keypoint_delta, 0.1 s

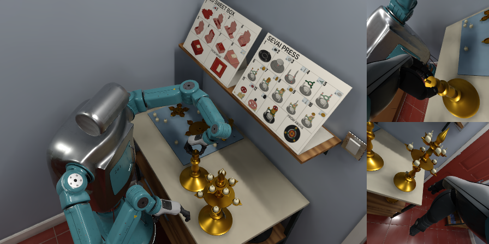R -54 1099 572, 0 100 0, 99 0 12, 96, tips 15 -12 123, 21 106 124, 4 106 125. L 51 1124 921, -1 100 0, 96 1 -28, 27, tips 16 -25 124, 24 -67 125, 7 -67 125. Base. Camera 1347, 0 71 71, 100 1 0

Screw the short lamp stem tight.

R500500500 L500500500486499505514500497t500487497i499506498m500506498 B500500500
